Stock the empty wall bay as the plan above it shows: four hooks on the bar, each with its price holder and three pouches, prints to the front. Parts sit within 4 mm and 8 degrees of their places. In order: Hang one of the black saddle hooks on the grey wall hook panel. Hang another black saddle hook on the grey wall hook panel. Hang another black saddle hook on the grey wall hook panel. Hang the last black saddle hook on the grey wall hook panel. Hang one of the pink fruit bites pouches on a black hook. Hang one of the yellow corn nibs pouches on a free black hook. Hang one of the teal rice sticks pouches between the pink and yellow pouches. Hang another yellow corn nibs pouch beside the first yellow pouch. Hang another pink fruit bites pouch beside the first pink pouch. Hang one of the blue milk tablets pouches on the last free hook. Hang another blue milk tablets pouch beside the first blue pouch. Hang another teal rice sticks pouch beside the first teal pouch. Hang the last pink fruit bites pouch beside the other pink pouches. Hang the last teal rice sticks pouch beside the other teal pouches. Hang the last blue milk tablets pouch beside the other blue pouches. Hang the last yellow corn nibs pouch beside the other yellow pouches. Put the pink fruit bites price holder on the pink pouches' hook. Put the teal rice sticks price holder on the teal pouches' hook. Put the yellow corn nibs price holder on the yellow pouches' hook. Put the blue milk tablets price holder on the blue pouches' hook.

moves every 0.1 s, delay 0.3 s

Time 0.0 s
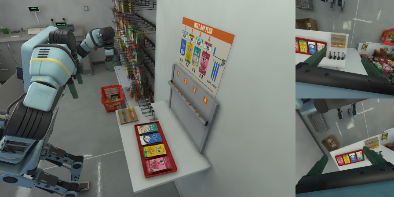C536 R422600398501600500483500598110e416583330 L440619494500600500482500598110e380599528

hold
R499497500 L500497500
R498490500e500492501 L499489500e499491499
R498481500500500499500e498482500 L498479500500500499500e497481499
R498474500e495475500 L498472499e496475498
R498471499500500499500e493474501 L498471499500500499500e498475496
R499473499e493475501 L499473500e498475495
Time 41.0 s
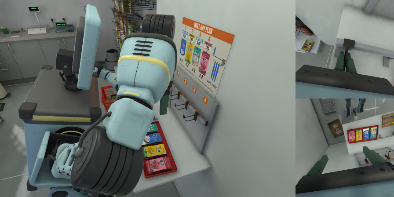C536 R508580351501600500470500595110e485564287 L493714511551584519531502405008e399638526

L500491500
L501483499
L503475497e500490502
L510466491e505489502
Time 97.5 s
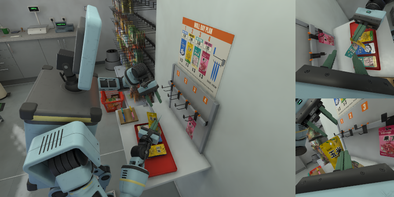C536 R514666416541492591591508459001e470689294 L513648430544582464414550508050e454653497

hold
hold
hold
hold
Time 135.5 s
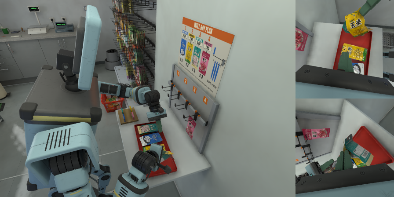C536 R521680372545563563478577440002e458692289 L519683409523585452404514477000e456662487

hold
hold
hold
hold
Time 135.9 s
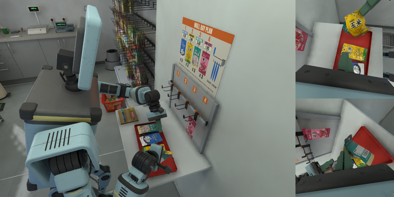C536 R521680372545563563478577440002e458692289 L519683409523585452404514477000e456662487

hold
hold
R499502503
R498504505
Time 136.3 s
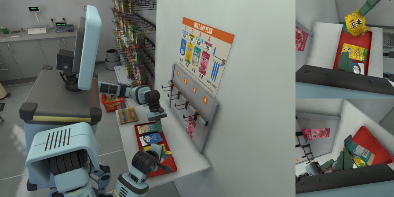C536 R521680372545563563478577440002e458692289 L519683409523585452404514477000e456662487

R496506509
R494508512
R493509514
R492510514
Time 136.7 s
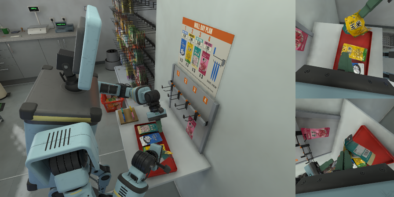C536 R521681374545563563478577440002e458692289 L519683409523585452404514477000e456662487

R493511512e492506510
R495512509e491505508
R498512505e491503503
R500513500e491500498
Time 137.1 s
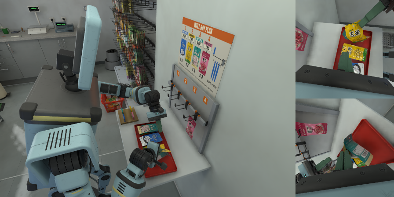C536 R518685379545563563478577440002e455695293 L519683409523585452404514477000e456662487

R502513496500501501500e492499496
R504512493e493499495
R505511491499502501500e495499494
R506510489499503501500e496498494 L500501500
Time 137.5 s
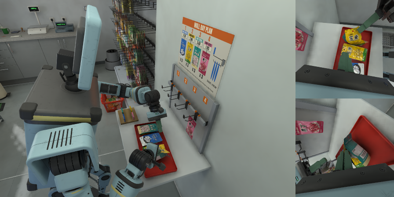C536 R517691381545563563478577440002e451696294 L519683409523585452404514477000e456662487

R507508489499503501500e496498495 L501503498
R506509489499503501500 L501507496
R506509489499503501500 L502512493
R507509490499502501500 L502516492
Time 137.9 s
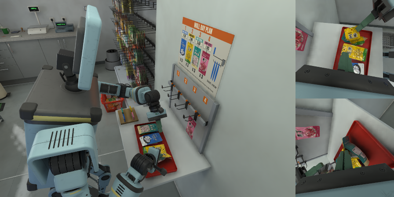C536 R519695377546564561474576440002e449696292 L519683409523585452404514477000e456662487

R507509491499501501500 L502519490
R506509491 L503521490
R506508491 L503521489
R506508492 L503520489
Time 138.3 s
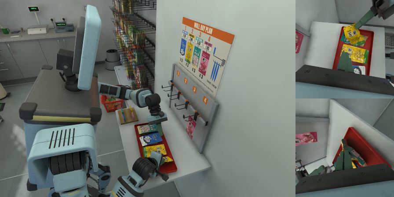C536 R522699373548565559472575440002e447695289 L520688406523585452404513477000e456664485

R506508493 L502519490
R506507493500501500500 L502518491
R504505494 L502514493e500503496
R502503497 L501509495
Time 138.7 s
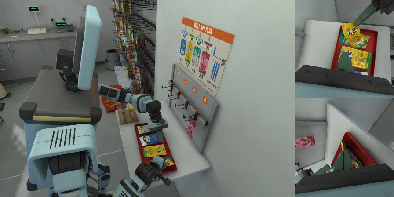C536 R525703369547566558471574439002e447693286 L522698401523585452404513477000e456668480

R501502499
hold
R500500500
L500500500
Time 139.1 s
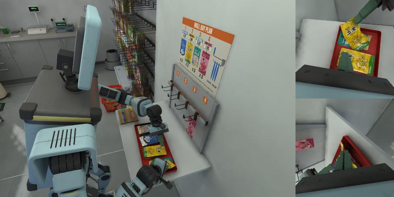C536 R527705367548566558471574440002e447693285 L522703398523585452404513477000e456669478

hold
hold
hold
hold
hold
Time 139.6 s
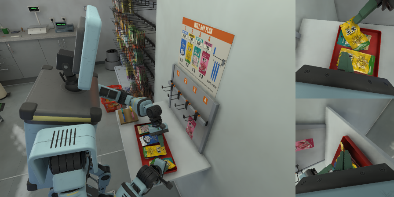C536 R527705367548566558471574440002e447693285 L522703398523585452404514477000e456670478

hold
hold
hold
hold
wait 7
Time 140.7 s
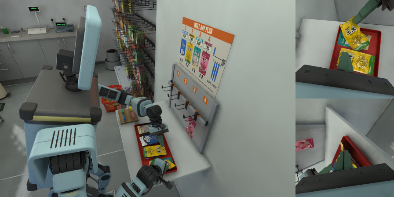C536 R527705367548566558471574440002e447693285 L522703398523585452404513477000e456670478

hold
hold
hold
hold
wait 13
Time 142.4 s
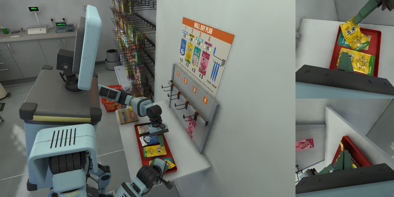C536 R527705367548566558471574440002e447693285 L522703398523585452404514477000e456670478

hold
hold
hold
hold
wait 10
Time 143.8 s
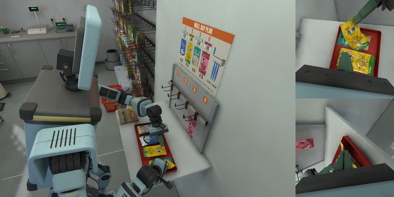C536 R527705367548566558471574440002e447693285 L522703398523585452404513477000e456670478

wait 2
L501500499
L503502496
L506504492
L510507487502500501500
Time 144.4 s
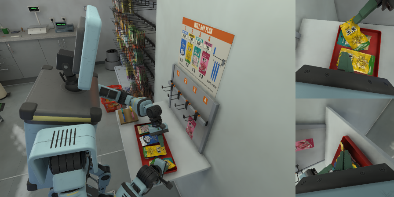C536 R527705367548566558471574440002e447693285 L522703398523585452404513477000e456670478

L514510482503500501500
L515511479503500501500
L515511480503500501500
L514510482
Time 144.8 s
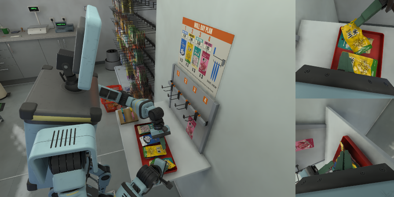C536 R527705367548566558470574440002e447693285 L526705394522586453403513478000e458669474

L511511485502500500500
L507513490
L504513495
L501513498
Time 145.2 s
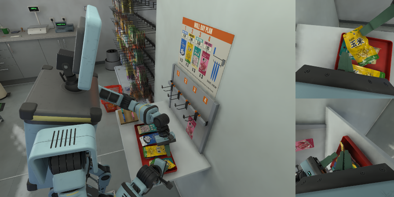C536 R527705367548566558470574440002e447693285 L532710386521588456403512478000e463668462

L500512499
L501509499
L501506499e501499499
L500503499
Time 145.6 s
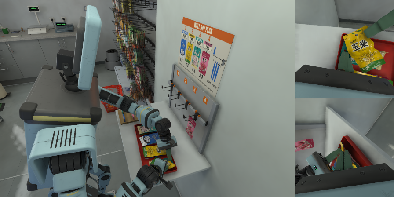C536 R527705367548566558470574440002e447693285 L533716383521588457403513478000e464669457

hold
hold
hold
hold
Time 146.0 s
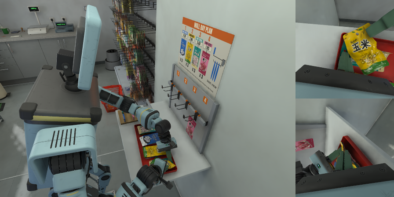C536 R527705367548566558471574440002e447693285 L533718383521588457403513478000e464669457

hold
L500501500
L500502500
L500502500
L500502500
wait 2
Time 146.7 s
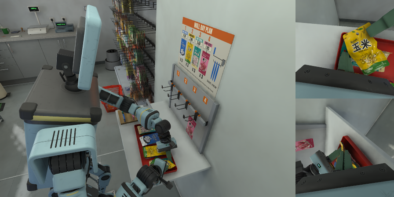C536 R527705367548566558470574440002e447693285 L533718383521588457403513478000e464669457

L500503500
hold
hold
hold
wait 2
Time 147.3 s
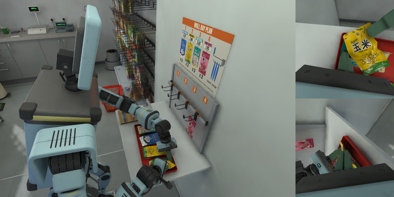C536 R527705367548566558471574440002e447693285 L533718383521588457403513478000e464669457

R501498499 L500503502
R501496498
R501494497e501499499
R501491496e501499498
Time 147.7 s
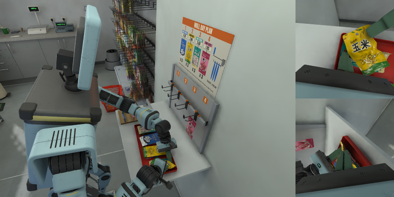C536 R526705367548566558470574440002e447693285 L533718382521588457403513478000e464669456

R501489495e503497496
R501489494e504496495
R501489494e504496495
R501489494e504497495
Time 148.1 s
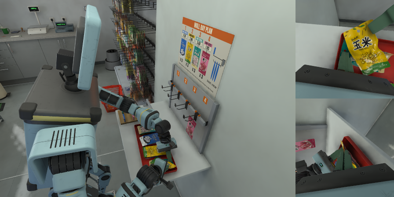C536 R527703366548566558471574440002e447692284 L533718383521588457403513478000e464669457

R501489494e504497495
R501489494e504496495
R501488494e504495495
R502489494e504496495
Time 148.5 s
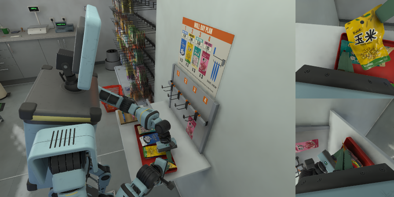C536 R527698363548566558471574440002e449690282 L533718383521588457403513478000e464669457

R501490494
R501490495
R501492496
R501495498
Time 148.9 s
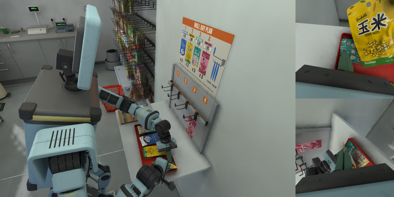C536 R527693360548566558471574440002e451689280 L533718383521588457403513478000e464669457

hold
hold
hold
L500504502
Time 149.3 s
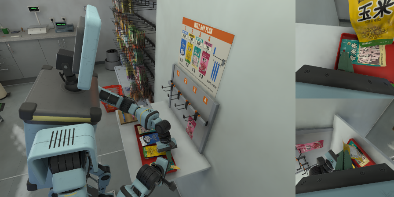C536 R528690359548566558471574440002e452687278 L533718383521588457403513478000e464669457

hold
hold
hold
R500500500 L499503502
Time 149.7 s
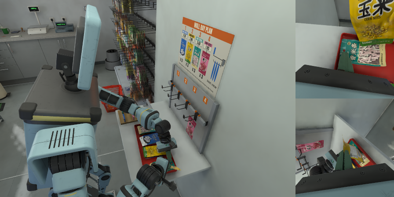C536 R528689359548566558471574440002e452687278 L533718383521588457403513478000e464669457

hold
hold
L498499501501499501500
L495494500
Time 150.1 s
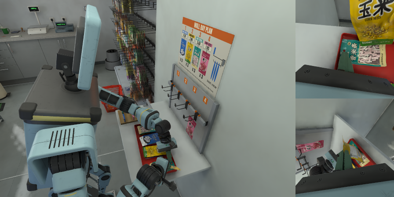C536 R528689359548566558471574440002e452687278 L534718383521587457403513478000e464669457

L489491495
L482492491501500500500
L475497486
L473501484
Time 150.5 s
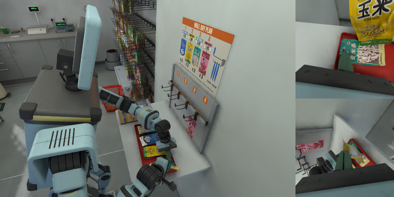C536 R528689359548566558471574440002e452687278 L533717383521588457403512477000e464669457

L479506488
L488508493
L494507499e498502503
L496505503
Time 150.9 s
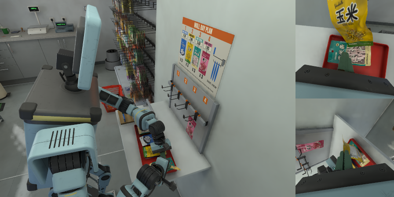C536 R528689359548566558471574440002e452687278 L524715378521588458403513477000e461672458

L497501507
L497498508
L499494505
L500489503
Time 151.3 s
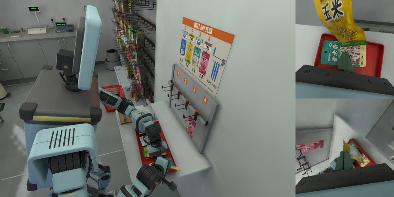C536 R528689359548566558470574440002e452687278 L519718376521588458403513477000e459674459

L499484505500502499500
L498479510500503497500
L496467517500505495500
R500499500500499500500 L495458525500507493500e501484531
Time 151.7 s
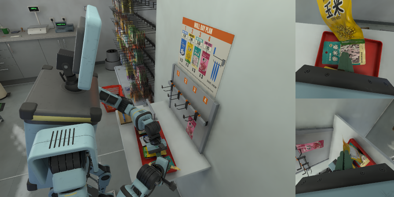C536 R528689359548566558471574440002e452687278 L519716379521588458403513478000e459674461

R500496501500497498500 L495454529500508492500
R500492503500495495500 L495454532501508492500
R500485506499491490500 L494456534501508492500
R500478510498487485500e508493493 L494457537501508492540
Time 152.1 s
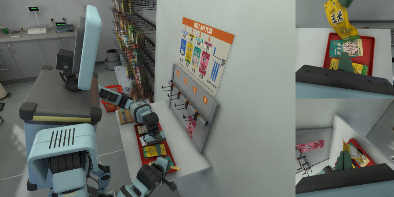C536 R528689359547566558471574440002e452687278 L517702386525587457403520485000e459670470

R498474516498483481500e510493494 L495459539501508492540
R497472521498482479500e512493495 L496460541501507492540
R496472526498482477500e514494499 L496462542501507493531
R495473530498483476500e515497504 L496464544501507493500
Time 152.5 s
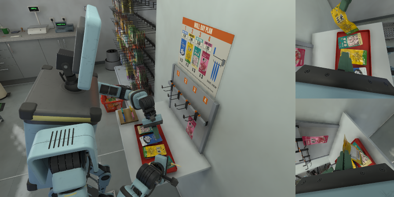C536 R528684360548562562485576436002e454685275 L515685399530584455405531495000e457662485

R493476535498484476500e515502511 L496466545501507493500
R491479538498486476500e515506516 L496467546501506493500
R490482541498487476500e515509521 L496469546501505493500
R490485543498489476500e514511526 L497472545501505494500
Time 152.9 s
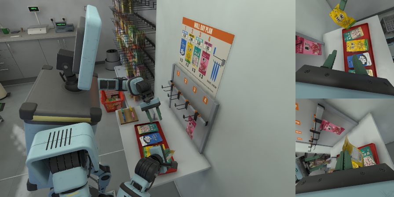C536 R526671372548546574532570436002e460683275 L513666419535581453410543506049e450654500

R490487544498490477500e512511530 L498478536501505495500
R489489544499492479500e510512531 L499486525501503496500
R488491543499493480500e509512533 L500493512500501498500
R488493543499494481500e512507530 L500498503
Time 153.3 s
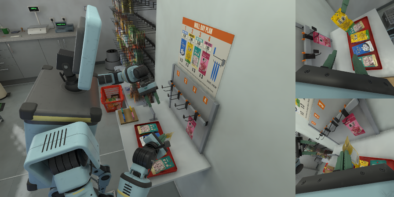C536 R522663389547531582566550444002e467686284 L511653439539578451416552515049e440646511

R488494544499495482500e516501527
R488495543499495482500e519497525
R489497539499496484500e517497523
R491498532499497487500e516496519
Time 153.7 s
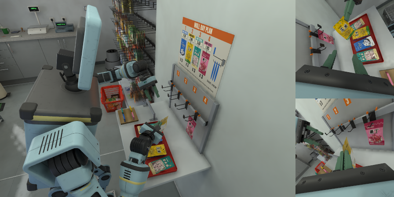C536 R517659408546519587583526451002e472691298 L510649445541576450418555517049e436645514

R494498523500498491500e511497515
R496499515500499495500e504499511
R498499507500499498500e501500506
Re500500501
